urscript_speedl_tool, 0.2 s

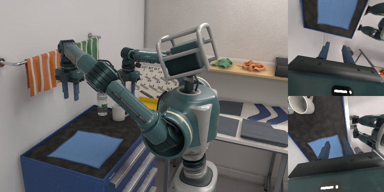R -69 561 1435, 0 100 0, 93 0 -38, 40. L -296 468 1141, 0 100 0, 93 0 -37, 40. Base. Camera 973, 1 37 93, 100 -2 0

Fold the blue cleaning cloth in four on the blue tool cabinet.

speedl(in_tool([-0.035, -0.045, 0.060, 0.00, 0.00, 0.00]), a=5) # right
rq_move(163) # right
speedl(in_tool([0.023, -0.007, 0.095, 0.00, 0.00, 0.00]), a=5) # left
rq_move(162) # left
set_base([0.000, 0.000, 0.00])
